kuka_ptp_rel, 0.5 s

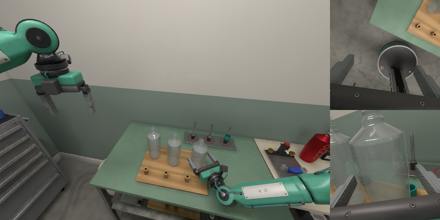R joints 65 54 -117 115 -57 -66 -53, 579 -215 124, 96 28 0, 28 -96 0, 108. L joints 117 53 -88 105 113 -107 56, 514 274 479, 0 0 -100, 0 -100 0, 110. Torso joints 674. Base. Camera 145 -5 706, 84 -5 -54, -6 -100 0

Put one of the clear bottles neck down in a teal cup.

R: PTP_REL {A1 0.29, A2 -1.09, A3 0.92, A4 -1.61, A5 0.98, A6 1.06, A7 0.15}
